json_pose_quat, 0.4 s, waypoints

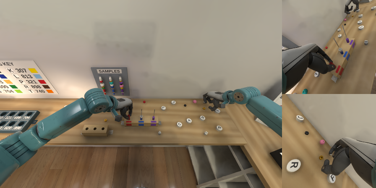R 557 -404 26, 0 0 -100, 98 18 0, 14, tips 17 26 107, 17 67 108, 7 43 74. L 456 64 72, -7 -12 -99, -86 50 0, 0, tips 16 -35 124, 17 -56 126, 6 -45 63. Base. Head 0 45. Camera 135 0 549, 71 0 -71, 0 -100 0
{"right": {"position": [0.557, -0.404, 0.026], "rotation": [0.002, 0.642, 0.767, 0.001], "gripper": 0.014, "thumb": [0.017, 0.026, 0.107], "index": [0.017, 0.067, 0.108], "middle": [0.007, 0.043, 0.074]}, "left": {"position": [0.456, 0.064, 0.072], "rotation": [0.061, 0.497, -0.865, 0.034], "gripper": 0.000, "thumb": [0.016, -0.035, 0.124], "index": [0.017, -0.056, 0.126], "middle": [0.006, -0.045, 0.063]}, "base": [0.000, 0.000, 0.000], "head": [0.000, 0.785]}

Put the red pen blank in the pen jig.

{"right": {"index": [0.018, 0.067, 0.108]}, "left": {"position": [0.456, 0.064, 0.061], "thumb": [0.017, -0.046, 0.121], "index": [0.018, -0.045, 0.122], "middle": [0.006, -0.045, 0.062]}}
